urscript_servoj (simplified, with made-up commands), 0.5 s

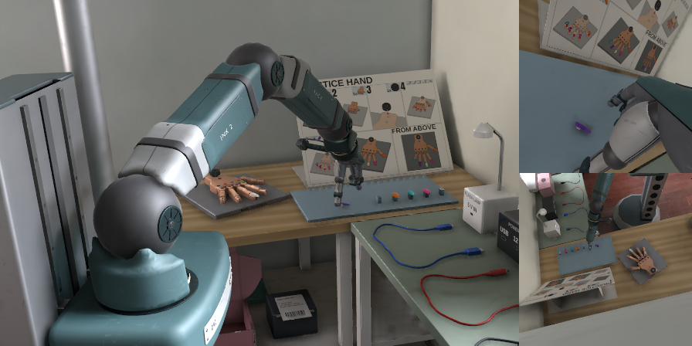R joints -66 60 64 18 5, 345 689 45, -4 3 -100, 46 89 1, 69, tips 15 -10 123, 15 105 124, 6 44 74. Torso joints 568. Base. Camera 326 -731 591, -13 94 -32, 99 12 -6
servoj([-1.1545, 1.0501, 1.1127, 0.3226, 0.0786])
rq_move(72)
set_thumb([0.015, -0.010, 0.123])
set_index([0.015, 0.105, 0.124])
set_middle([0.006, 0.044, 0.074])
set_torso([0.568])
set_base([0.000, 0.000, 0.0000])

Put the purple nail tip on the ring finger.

rq_move(174)
set_thumb([0.017, 0.017, 0.106])
set_index([0.016, 0.078, 0.107])
set_middle([0.006, 0.044, 0.075])
set_base([0.000, 0.000, -0.0002])
